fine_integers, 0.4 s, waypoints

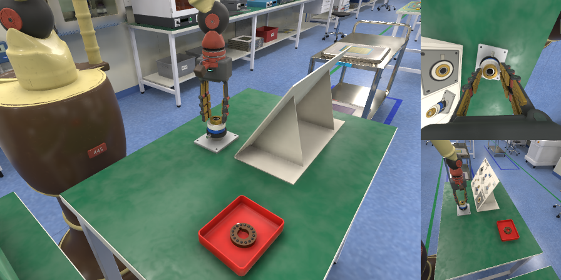R 455 282 97, 0 0 -100, -98 -22 0, 47. Camera 908 -298 486, -53 65 -55, 78 62 -3
45457,28189,9740,24482,-19633,37,4669

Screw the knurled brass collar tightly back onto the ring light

45467,28246,9760,28570,-12936,32,4671
